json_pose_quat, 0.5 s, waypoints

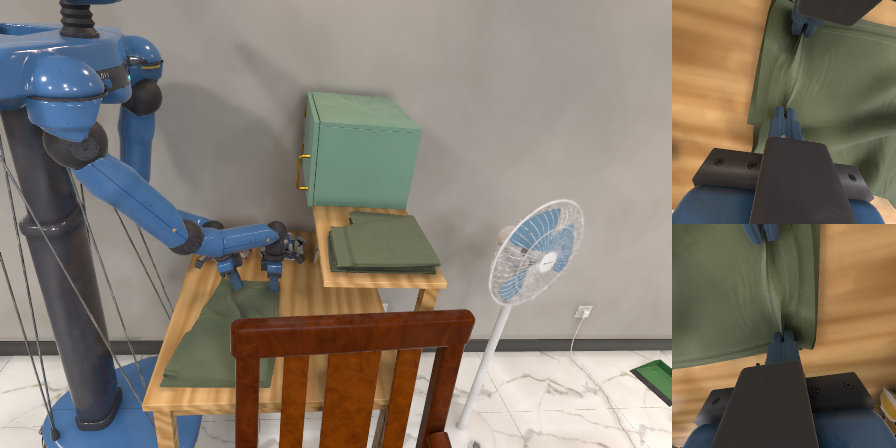R 489 103 19, 0 0 -100, -1 100 0, 3. L 366 106 22, 35 0 -94, 1 -100 0, 2. Base. Camera 496 -1095 932, 14 87 -47, 99 -10 10
{"right": {"position": [0.489, 0.103, 0.019], "rotation": [0.001, 0.006, -1.000, -0.001], "gripper": 0.003}, "left": {"position": [0.366, 0.106, 0.022], "rotation": [0.001, 0.984, 0.006, 0.176], "gripper": 0.002}, "base": [0.000, 0.000, 0.000]}

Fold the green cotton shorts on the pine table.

{"right": {"position": [0.490, 0.114, 0.029], "rotation": [0.000, 0.006, -1.000, 0.015], "gripper": 0.052}, "left": {"position": [0.366, 0.116, 0.032], "rotation": [0.014, 0.984, 0.008, 0.175], "gripper": 0.052}}
